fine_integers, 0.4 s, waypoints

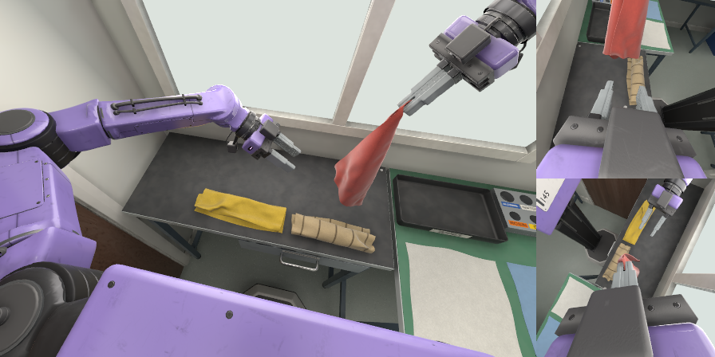R 472 -160 1220, -30 51 -81, 81 58 6, 2. L 465 28 1023, -11 -82 -56, -99 13 1, 43. Base. Head 12 58. Camera 118 14 1478, 52 11 -85, 21 -98 0
47166,-15959,121980,-11551,-22960,-4546,186,46452,2775,102292,15072,-17102,7905,4292,0,0,0,2105,10132

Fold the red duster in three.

45732,-16038,122269,-8625,-24300,-3195,0,45067,2444,101493,14534,-16622,8358,4292,1,-3,-1,2101,10130
